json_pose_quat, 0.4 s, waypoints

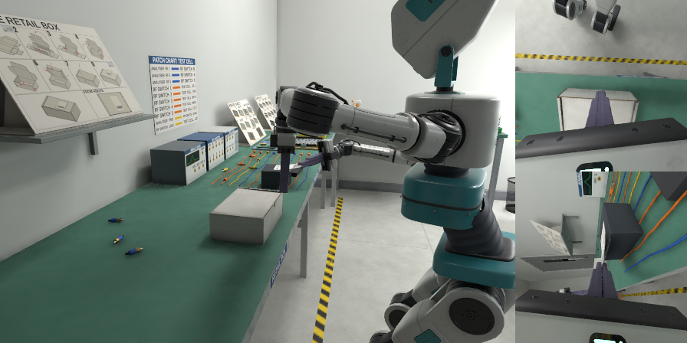R 582 -166 92, 37 92 -16, -21 -8 -97, 0. L 426 249 133, 4 1 -100, -50 87 -1, 0. Base. Camera -84 1130 461, 54 -80 -26, -83 -56 -1
{"right": {"position": [0.582, -0.166, 0.092], "rotation": [0.645, -0.733, 0.204, -0.071], "gripper": 0.000}, "left": {"position": [0.426, 0.249, 0.133], "rotation": [0.022, -0.256, 0.966, 0.001], "gripper": 0.000}, "base": [0.000, 0.000, 0.000]}

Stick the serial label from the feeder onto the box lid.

{"right": {"position": [0.556, -0.170, 0.140], "rotation": [0.611, -0.753, 0.244, -0.029]}, "left": {"position": [0.466, 0.280, 0.137], "rotation": [0.065, 0.003, 0.997, -0.037]}}
